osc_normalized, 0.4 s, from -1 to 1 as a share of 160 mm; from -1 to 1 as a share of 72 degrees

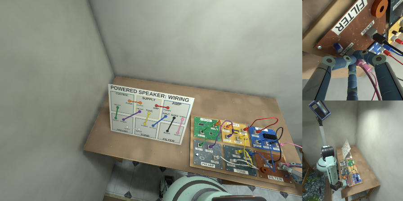R 225 -417 50, 56 28 -78, 73 29 62, 0, tips 0 0 141, 11 4 145, -11 5 145. Base. Camera 36 225 754, 53 11 -84, 20 -98 0

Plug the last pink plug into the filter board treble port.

[-0.002, -0.001, 0.044, 0.000, 0.000, 0.000, 0.97, 0.000, -0.065, 0.035, 0.194, 0.076, 0.126, -0.183, 0.088, 0.120, 0.000, 0.000, 0.000]
